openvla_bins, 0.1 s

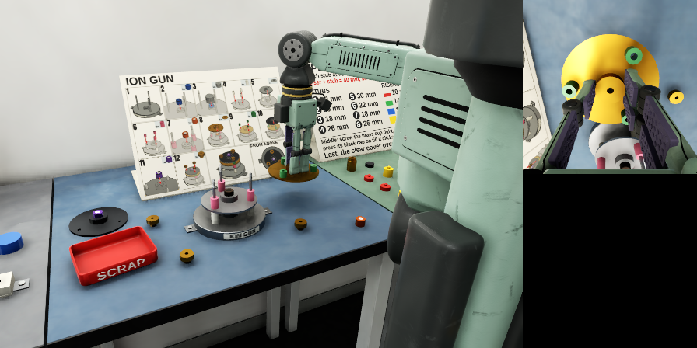R 74 -28 864, -1 92 40, 43 36 -82, 32. Base. Camera 418, 1 -92 -40

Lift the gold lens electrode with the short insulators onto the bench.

128 139 133 128 128 128 46 128 128 128
